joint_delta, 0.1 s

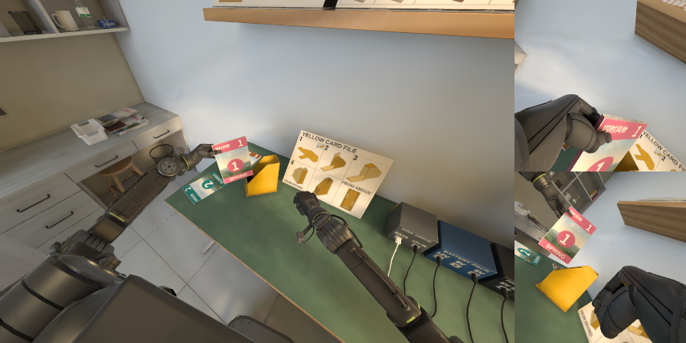R joints 28 25 -55 106 2 -36 37, 527 38 209, 45 33 -83, 66 50 56, 0, tips 18 37 68, 15 40 104, 5 36 62, -9 33 56, -19 32 50. L joints 2 51 0 92 104 -20 32, 582 381 311, 57 -81 -17, -82 -58 2, 1, tips 14 -31 104, 18 -45 105, 4 -44 104, -10 -43 101, -23 -41 91. Torso joints 841. Base. Head 22 44. Camera 129 33 734, 66 27 -70, 37 -93 0

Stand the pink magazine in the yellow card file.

R499500500501499500500500t500501500i500500500m500500501r500500500l500500500 L579438536409531405335499t503459472i498522487m500514492r500502499l500500500 B500500500
